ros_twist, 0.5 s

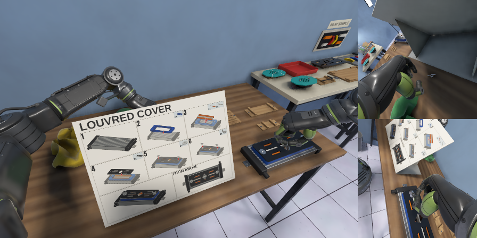R 543 -199 120, 1 7 -100, 7 100 7, 0, tips 18 38 106, 20 51 108, 6 45 63, -10 42 56, -22 42 51. L 526 266 83, -1 -8 -100, -5 100 -8, 12, tips 17 -27 107, 18 -66 108, 6 -43 74, -10 -40 66, -21 -39 59. Base. Camera 105 24 528, 73 22 -64, 28 -96 0

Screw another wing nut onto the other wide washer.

right_twist: {linear: {x: 0.000, y: 0.000, z: 0.000}, angular: {x: 0.00, y: 0.00, z: 0.00}}
right_gripper: {position: 0.000}
right_thumb: {thumb_x: 0.000, thumb_y: 0.000, thumb_z: 0.000}
right_index: {index_x: 0.000, index_y: 0.000, index_z: 0.000}
right_middle: {middle_x: 0.000, middle_y: 0.000, middle_z: 0.000}
right_ring: {ring_x: 0.000, ring_y: 0.000, ring_z: 0.000}
right_little: {little_x: 0.000, little_y: 0.000, little_z: 0.000}
left_twist: {linear: {x: -0.013, y: -0.023, z: -0.085}, angular: {x: 0.00, y: 0.00, z: -0.01}}
left_gripper: {position: 0.012}
left_thumb: {thumb_x: 0.000, thumb_y: 0.000, thumb_z: 0.000}
left_index: {index_x: 0.000, index_y: 0.000, index_z: 0.000}
left_middle: {middle_x: 0.000, middle_y: 0.000, middle_z: 0.000}
left_ring: {ring_x: 0.000, ring_y: 0.000, ring_z: 0.000}
left_little: {little_x: 0.000, little_y: 0.000, little_z: 0.000}
cmd_vel: {linear: {x: 0.000, y: 0.000}, angular: {z: 0.000}}
